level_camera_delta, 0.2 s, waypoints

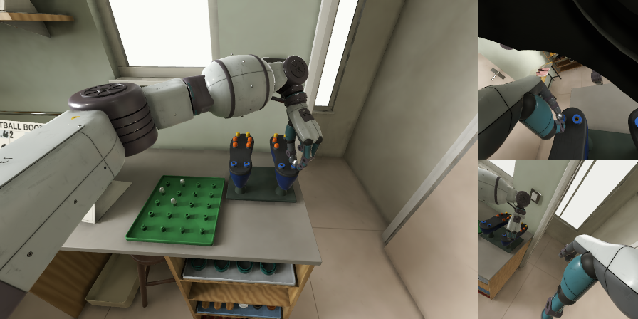R 449 45 202, 0 100 0, 5 0 100, 119, tips 21 -14 152, 30 130 154, 6 130 155. L 177 341 457, 0 100 -1, -46 1 89, 6, tips 21 -40 153, 24 -76 154, 9 -56 78. Base. Head 3 36. Camera 514, 0 59 81, 100 0 0

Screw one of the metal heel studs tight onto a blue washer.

R499500500500500500500t500500500i500500500 L498499501500445500499t500498500i500500500 B500500500
